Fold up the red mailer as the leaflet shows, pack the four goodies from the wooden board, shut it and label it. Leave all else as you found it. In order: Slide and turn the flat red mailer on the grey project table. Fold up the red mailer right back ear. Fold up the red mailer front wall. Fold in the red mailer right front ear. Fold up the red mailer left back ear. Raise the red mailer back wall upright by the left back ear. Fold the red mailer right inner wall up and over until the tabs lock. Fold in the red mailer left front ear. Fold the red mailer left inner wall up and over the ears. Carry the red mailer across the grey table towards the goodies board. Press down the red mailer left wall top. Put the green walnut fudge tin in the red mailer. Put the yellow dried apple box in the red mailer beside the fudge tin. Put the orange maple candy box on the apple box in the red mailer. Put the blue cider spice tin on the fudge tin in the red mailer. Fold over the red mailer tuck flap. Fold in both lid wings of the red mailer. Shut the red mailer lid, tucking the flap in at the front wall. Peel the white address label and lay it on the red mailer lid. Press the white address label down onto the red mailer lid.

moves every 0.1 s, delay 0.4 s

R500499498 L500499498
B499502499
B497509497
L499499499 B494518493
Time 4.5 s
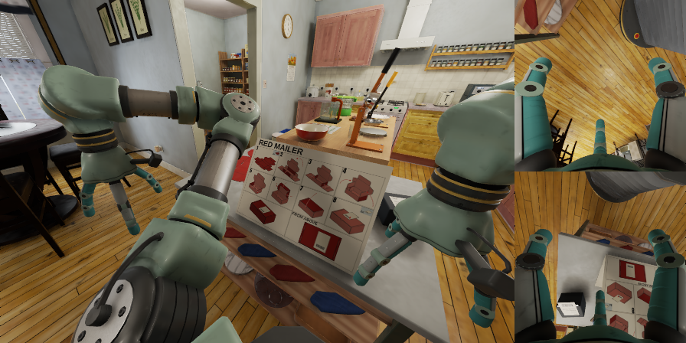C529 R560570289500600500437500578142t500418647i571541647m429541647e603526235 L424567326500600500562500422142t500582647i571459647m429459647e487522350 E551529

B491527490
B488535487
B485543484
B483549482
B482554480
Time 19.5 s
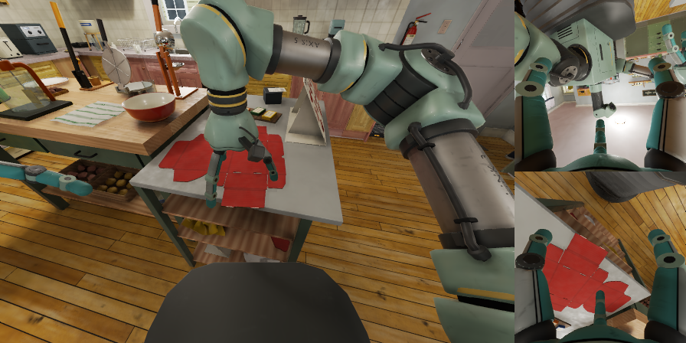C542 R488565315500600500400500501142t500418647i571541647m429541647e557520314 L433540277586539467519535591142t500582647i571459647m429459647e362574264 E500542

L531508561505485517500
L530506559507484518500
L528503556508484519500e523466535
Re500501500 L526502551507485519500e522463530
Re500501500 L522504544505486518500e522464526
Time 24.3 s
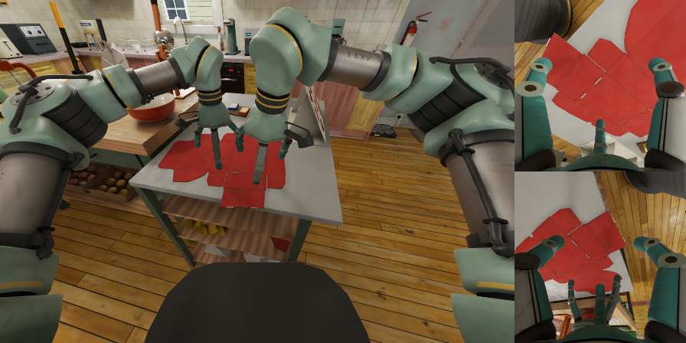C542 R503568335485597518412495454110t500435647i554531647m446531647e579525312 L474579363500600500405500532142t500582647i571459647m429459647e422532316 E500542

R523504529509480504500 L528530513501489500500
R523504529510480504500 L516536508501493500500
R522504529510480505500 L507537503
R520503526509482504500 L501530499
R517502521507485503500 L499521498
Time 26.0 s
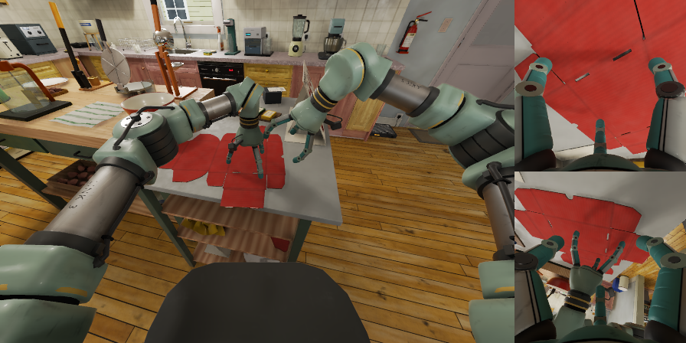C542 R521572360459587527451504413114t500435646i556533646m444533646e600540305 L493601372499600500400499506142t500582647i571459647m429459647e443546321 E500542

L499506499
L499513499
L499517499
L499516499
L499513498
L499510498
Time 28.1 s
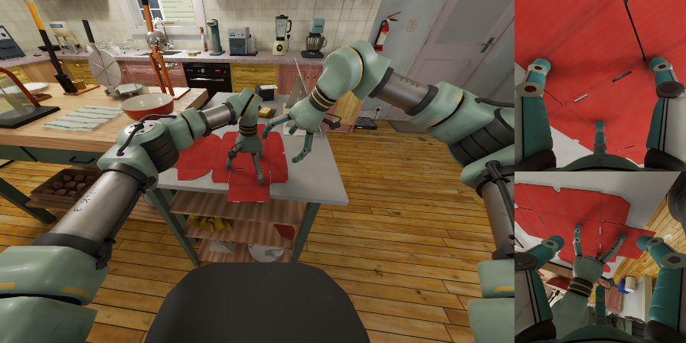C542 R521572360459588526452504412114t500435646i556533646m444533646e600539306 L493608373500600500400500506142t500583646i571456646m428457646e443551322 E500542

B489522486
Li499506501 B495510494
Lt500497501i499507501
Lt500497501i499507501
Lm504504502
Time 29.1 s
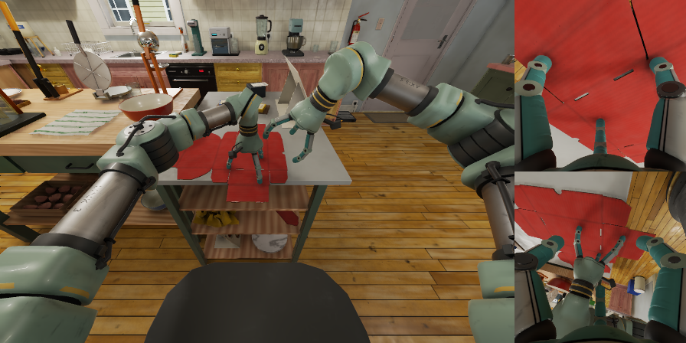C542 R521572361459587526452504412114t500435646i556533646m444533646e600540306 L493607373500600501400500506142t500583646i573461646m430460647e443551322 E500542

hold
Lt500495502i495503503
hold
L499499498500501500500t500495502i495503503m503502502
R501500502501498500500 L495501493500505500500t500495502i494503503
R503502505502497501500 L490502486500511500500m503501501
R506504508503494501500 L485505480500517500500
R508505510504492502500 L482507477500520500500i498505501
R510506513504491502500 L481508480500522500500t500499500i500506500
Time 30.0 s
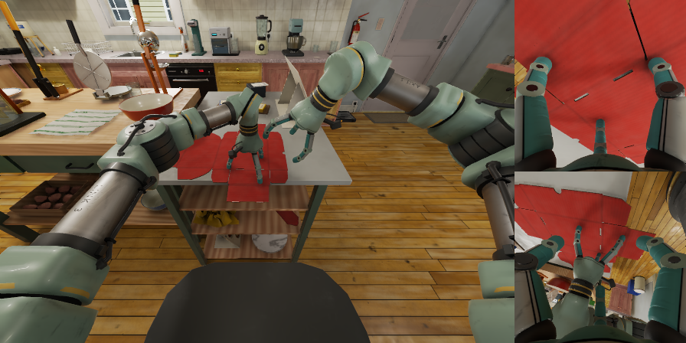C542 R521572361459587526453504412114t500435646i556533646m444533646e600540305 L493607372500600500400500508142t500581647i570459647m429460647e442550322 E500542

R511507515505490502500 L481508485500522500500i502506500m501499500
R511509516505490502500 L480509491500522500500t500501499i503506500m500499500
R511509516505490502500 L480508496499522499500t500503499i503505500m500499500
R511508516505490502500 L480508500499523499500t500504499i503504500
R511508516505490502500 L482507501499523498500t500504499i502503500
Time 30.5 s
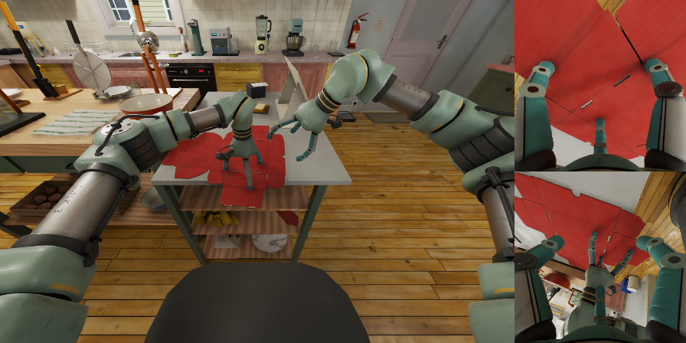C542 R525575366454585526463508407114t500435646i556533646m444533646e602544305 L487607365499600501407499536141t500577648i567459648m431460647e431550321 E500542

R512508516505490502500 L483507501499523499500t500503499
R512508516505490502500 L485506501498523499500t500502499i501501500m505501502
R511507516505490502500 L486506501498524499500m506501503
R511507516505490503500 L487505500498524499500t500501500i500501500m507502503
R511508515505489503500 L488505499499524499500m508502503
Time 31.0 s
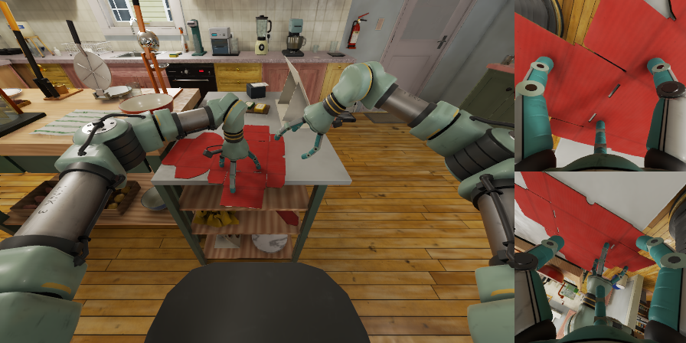C542 R531579373447581524478514404114t500435646i556533646m444533646e603548305 L480608365499600502423498564142t500582647i571461647m426458645e424548320 E500542

R511508515505489502500 L490505499499524500500i499501501m509502504
R511508515505490502500 L491505498498524500500t500499501i499499500m510502504
R511508515505490502500 L493505498498524500500t500498501i499498500
R512508516506490502500 L494505497498524500500m512501504
R511507516506490502500 L495505497498524501500t500497502m512500504
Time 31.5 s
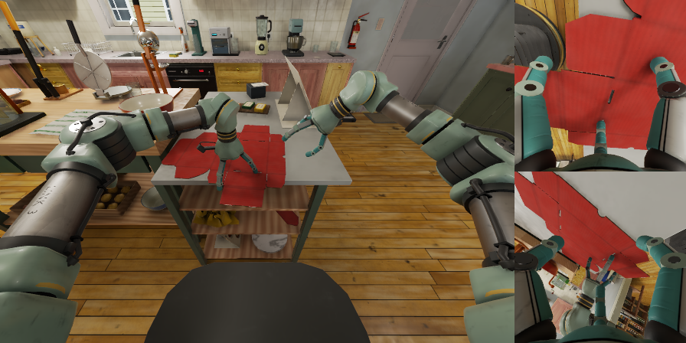C542 R536582380440577521493521402114t500435646i556533646m444533646e602552306 L476608365501600502449498586142t500584646i572461647m425459645e421547319 E500542

R511507515505490502500 L496505496498524501500t500496502m512500504
R510507513504491502500 L497505496498524501500m513499503
R509505510504493502500 L497505496498523501500
R506503507503495501500 L498506497499522502500t500495502
R503502504502497500500 L498506497499516502500m511499502
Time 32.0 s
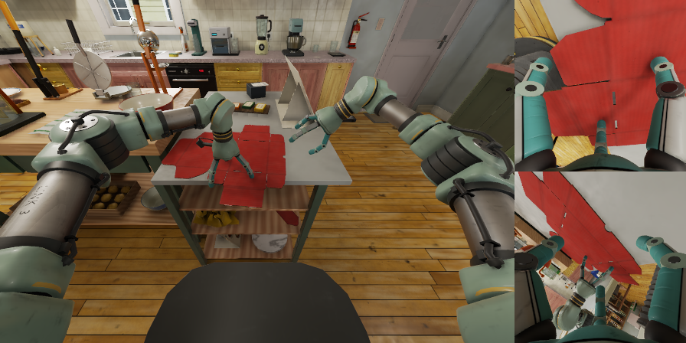C542 R542586387435574517508529404114t500435646i556533646m444533646e596553309 L474608365502600502480499598142t500584646i571459647m427461646e419546318 E500542

Lt500494501
Li501503500m509500503
hold
R499498498 Lt500494502i501504500
Li501505501
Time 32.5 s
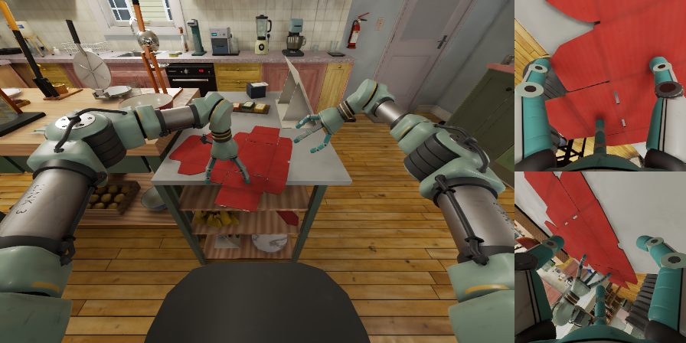C542 R545588391432572514514532406114t500435646i556533646m444533646e591553312 L473608365502600501504499600142t500584646i570457646m430459646e418545318 E500542

Lt500493503
hold
Li501506501m508500503
hold
R499499498 Lt500492503i501506501
Li501507501
Lm507501502
Lt500492503
L498502498
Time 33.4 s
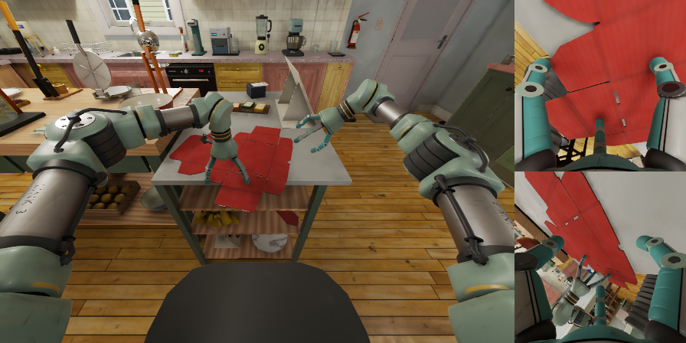C542 R545588391432572515514532407114t500435646i556533646m444533646e591553312 L473608365503600501505499600142t500583646i571458646m430459647e418545318 E500542

L498495498i500507501
L497490498499499502500t500492503i500507501
L497487498498492502500m504501502
L497487497498485501500t500500501i499500500m497500499
L497489497498480501500t500505498i499496499m494500498
L497492497499478500500t500506498i500495500
L496494497499477500500t500504498i500496500m496499499
L496495497499477500500t500502499i500498500
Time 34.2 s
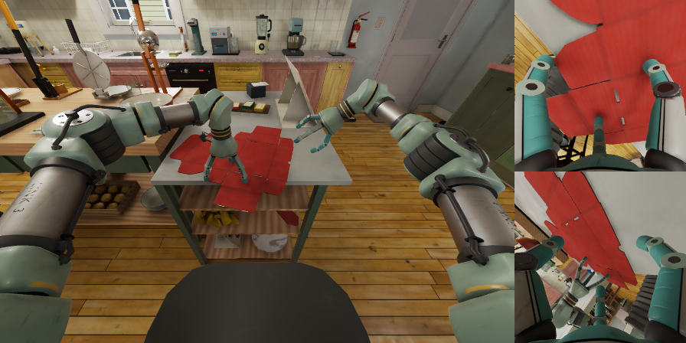C542 R545588391432572514515532406114t500435646i556533646m444533646e591553311 L473605364501600499500501600138t500575649i572464647m436459649e419542317 E500542

L496495497498478500500
L497494497498478500500
L497495497498478500500
L497496498498477501500
L496498498498477501500
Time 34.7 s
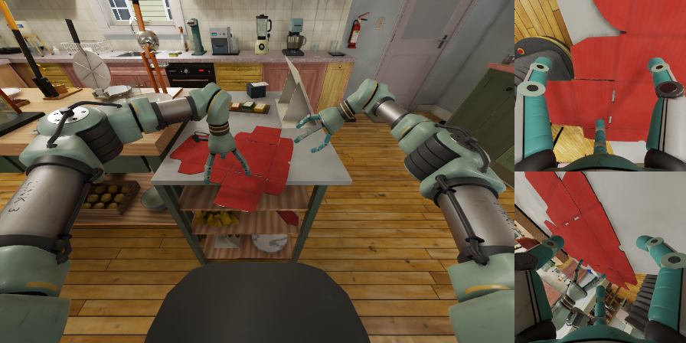C542 R545588391432572515514532407114t500435646i556533646m444533646e591553311 L471602363501600498466503594142t500581647i571459647m429459647e418542317 E500542

L496499497499477501500
L496501497499478500500
L496502497499478500500
L496502497498478500500
L496502497498477500500e499512501
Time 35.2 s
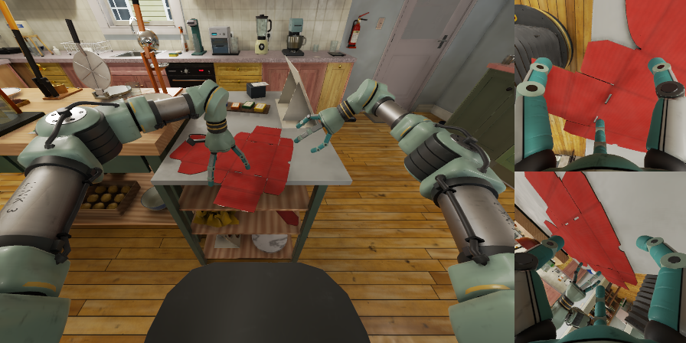C542 R545588391432572515515532407114t500435646i556533646m444533646e591553311 L470601363501600495436505576142t500582647i571459647m429458647e417542317 E500542

L497503497498477500500
L497503497499477500500
L497503497499478501500
L497503497499481500500
L497506498499486500500
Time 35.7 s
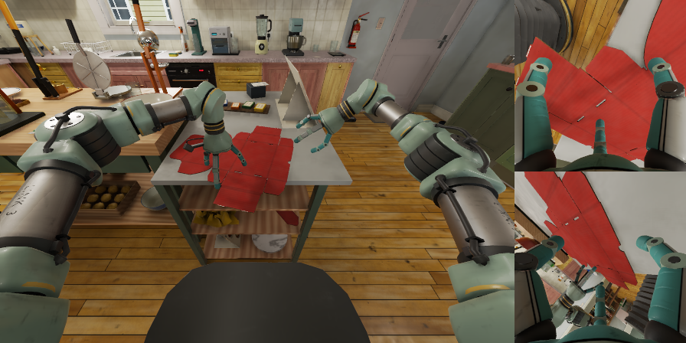C542 R545588391432572515514532407114t500435646i556533646m444533646e591553312 L469602362503600493413506549142t500582647i571459647m429458647e415546317 E500542

L498510499499492500500
L499512499
L498510500500502500500
L495505504500509500500
L491504508500517500500
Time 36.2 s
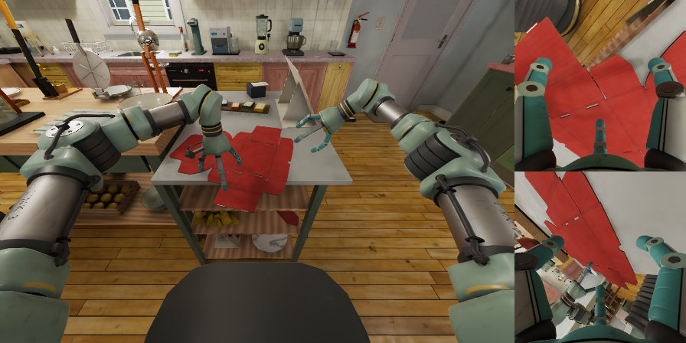C542 R545588391432572515515532407114t500435646i556533646m444533646e591553312 L468604361505600493403507522142t500582647i571459647m429458647e414549316 E500542

L490504511499522499500m501501500
L489504513499524499500
L490504513499524499500m503501500
L491504513499525499500m504501501
L492503514499525499500
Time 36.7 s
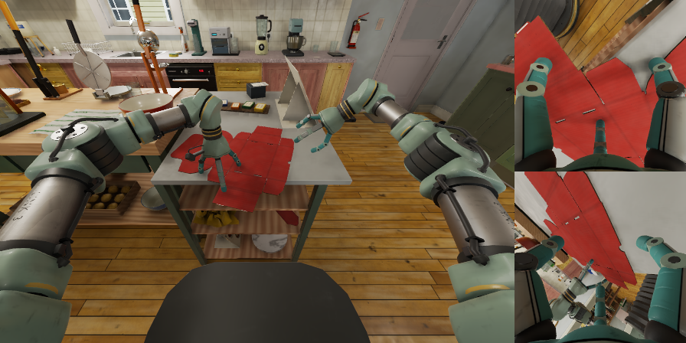C542 R545588391432572515514533407114t500435646i556533646m444533646e591553312 L466607364503600492405506532142t500582647i571459647m427459646e415549317 E500542

L493503514499525498500m505500502
L495503515499525499500
L496503514499525499500
L498503515499525499500t500498501m504501502
L498503514498525499500m505501502
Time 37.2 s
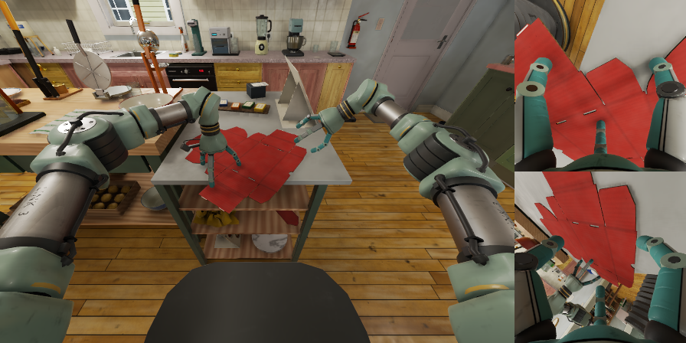C542 R545588391432572515514532407114t500435646i556533646m444533646e591553312 L462607370500600492422505562142t500583646i571459647m427459645e420546319 E500542

L500504514498525499500
L501504514498525500500
L502504514498525500500
L504504514498526500500
L505504513498526500500
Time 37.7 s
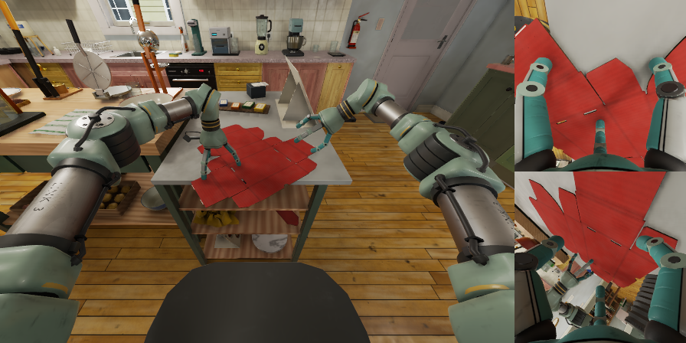C542 R545588391432572515514532407114t500435646i556533646m444533646e591553312 L461607377498600492448506585142t500583647i571459647m429459646e428545320 E500542

L506504511498525500500
L506504507499520500500t500498500e562519499
L505504500499513499500e547517498
hold
L501503492498504500500
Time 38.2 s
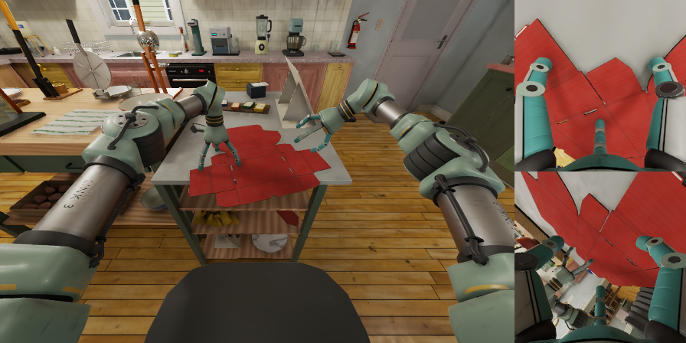C542 R545588391432572515514532407114t500435646i556533646m444533646e591553312 L462606385495600493481506598142t500582647i571459647m429459647e445547322 E500542

Lt500499501m502501501
L500503492m502501501
hold
L500503492
L500503490497502497500
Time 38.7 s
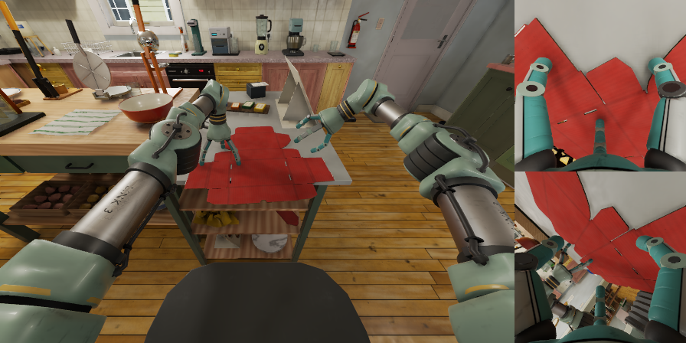C542 R545588391432572514515532407114t500435646i556533646m444533646e591553312 L463607388495600494494506600142t500582646i571459647m430459647e457550321 E500542

L500502488496502494500m502500501e481499502
L500502486496503494500
L501503481497504495500m499499500
L501503478498505496500t500495502m498499499
L501504479499504497500
L500506485500503496500t500492503
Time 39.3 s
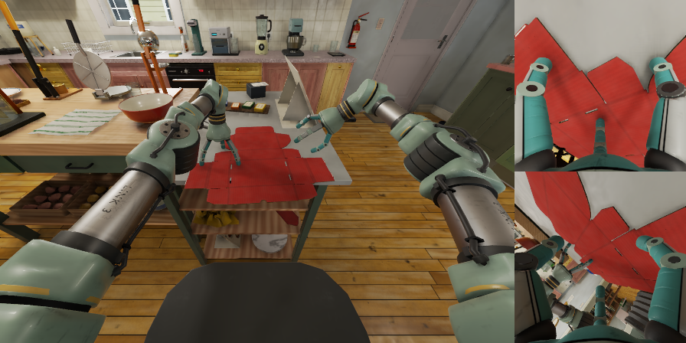C542 R545588391432572515514532407114t500435646i556533646m444533646e591553312 L463606387498600493495507600142t500584646i571459647m431460648e451549322 E500542

L500507490500502496500t500491504
L500507491499504496500t500490504
L501507491498506498500
L502507490498508498500t500490504
L502507491498508498500t500489504
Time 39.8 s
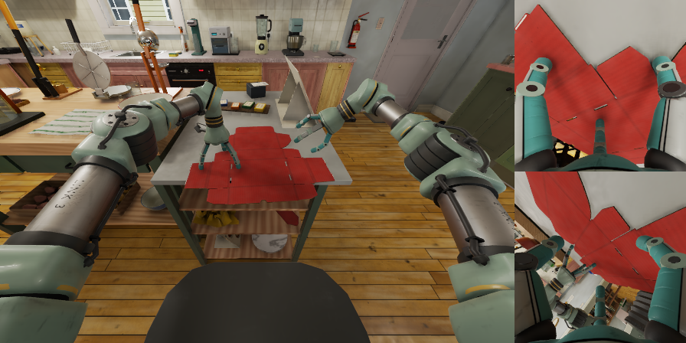C542 R545588391432572515515532407114t500435646i556533646m444533646e591553312 L464607382503600495500505600142t500586645i571459647m430459647e431545321 E500542

L502507492i498502501
Lt500488504
Li498503501
Lt500487504i498504501
hold
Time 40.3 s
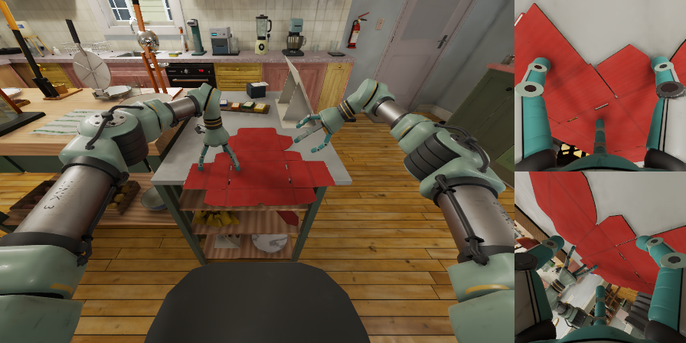C542 R545588391432572515514532407114t500435646i556533646m444533646e591553312 L464607380503600495508505600142t500585646i572457646m429459647e429545320 E500542

Lt500487504i497505502
L501502495t500487504
R500498499500499500500 L501495496t500487504i497506503
L503490493t500487504i496506503
R500498499 L507486488499501500500i497504502
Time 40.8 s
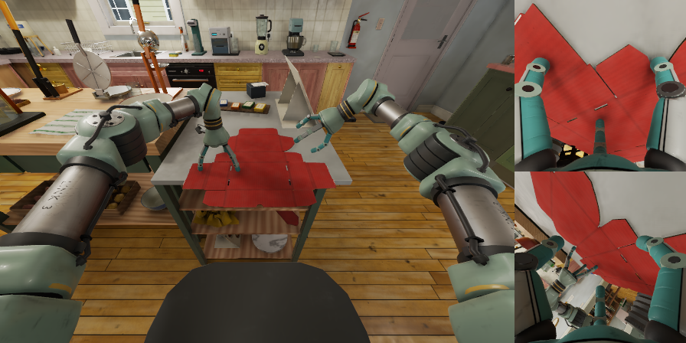C542 R545588391432572515514532407114t500435646i556533646m444533646e591553312 L464607380504600496508504600142t500584646i572457645m429459647e429545320 E500542

L514486477500499501500t500496501i500499500
R500498498 L522487468502498502500t500503499i502497499
R500499498500499500500 L527494462502497502500t500509498
R500499499 L529502460503496503500t500510497i501498499
L525508464502496503500
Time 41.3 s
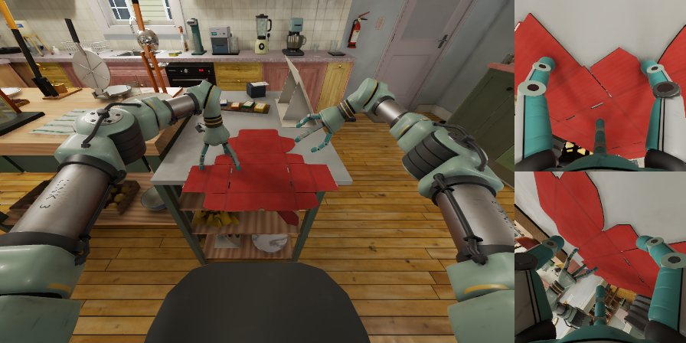C542 R545588391432572514515532407114t500435646i556533646m444533646e590552312 L466604378504600494509506599138t500571650i569462648m429459647e427542319 E500542

L521510471502497502500
R500499498 L514510481501498501500
R500499498501499500500 L507511490
R499499499 L502512496
R499499499 L499512498
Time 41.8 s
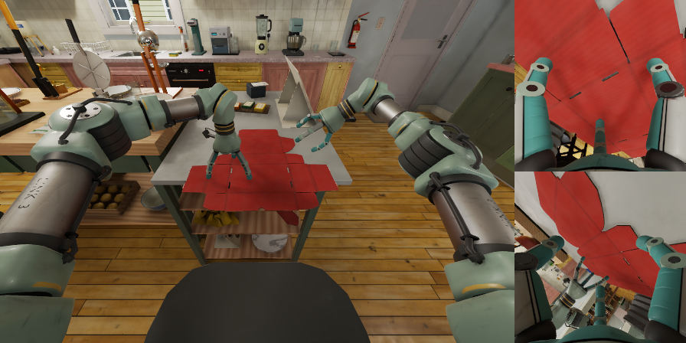C542 R546588392432572513516532407114t500435646i556533646m444533646e588552313 L477604362500600498504502600142t500581647i571459647m429459647e423541318 E500542

L499511498
Lm500501500
hold
hold
hold
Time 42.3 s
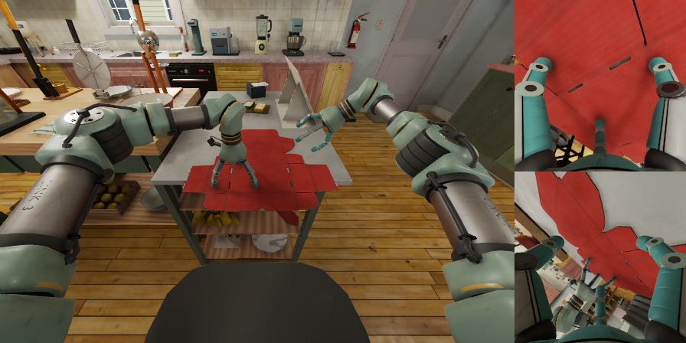C542 R546588392432572513517533407114t500435646i556533646m444533646e586552314 L480607360500600500502500600142t500583646i571459646m429458646e423543319 E500542

hold
Lt500499501m500502501
R499500499
Lt500498501
Li498500501
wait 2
L499509497504500501500
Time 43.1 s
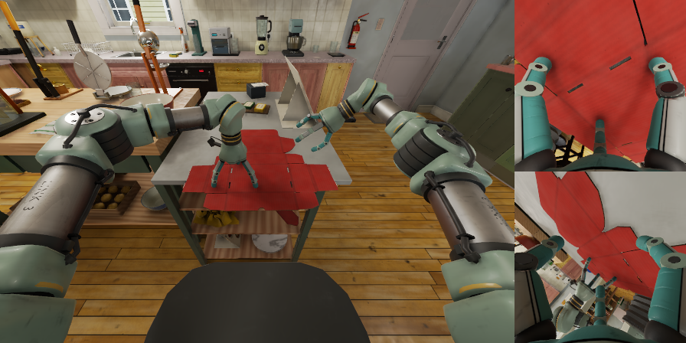C542 R546588393432572513517533407114t500435646i556533646m444533646e586552315 L480607360500600500502500600142t500583647i572459646m429458647e423543319 E500542

L499507496510500501500m500503501
L499505495515500501500i498501501
R499500497 L499503494515500501500
R497507494 L499503496511500501500
R492516491500499500500
R484520490 L499504499m501502500
